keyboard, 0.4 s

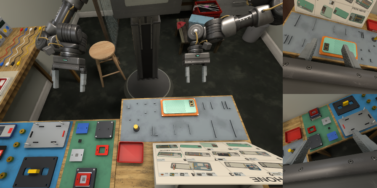R -326 450 318, -15 64 -75, -98 -1 19, 110. L 221 531 389, 0 55 -83, -100 0 0, 62. Camera 675, -5 85 52, 100 6 0

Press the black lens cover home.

L> r1 w9 z47
